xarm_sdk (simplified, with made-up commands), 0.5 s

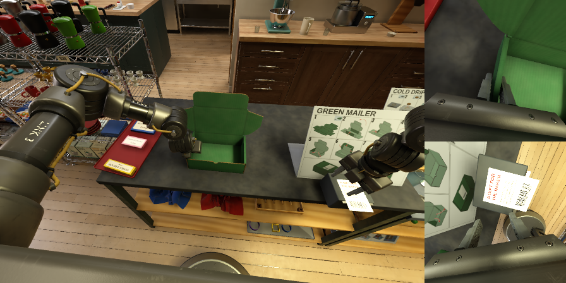R 428 -406 129, 11 -2 -99, -88 -46 -9, 60. L 586 147 38, 50 0 -87, -1 -100 0, 17. Base. Camera 126 7 654, 64 6 -76, 10 -100 0
right.set_servo_cartesian([427.6, -405.5, 128.8, -174.6, -3.9, -63.0])
right.set_gripper_position(463)
left.set_servo_cartesian([586.4, 147.0, 37.6, -179.9, -29.9, -0.4])
left.set_gripper_position(133)
base.move(0.0, 0.0, 0.0)

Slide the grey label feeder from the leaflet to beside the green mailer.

right.set_servo_cartesian([443.4, -539.8, 115.9, -179.6, -0.1, -87.7])
left.set_servo_cartesian([562.6, 149.1, 81.1, -180.5, -29.4, 0.5])
left.set_gripper_position(169)
base.move(0.1, 0.0, 0.0)
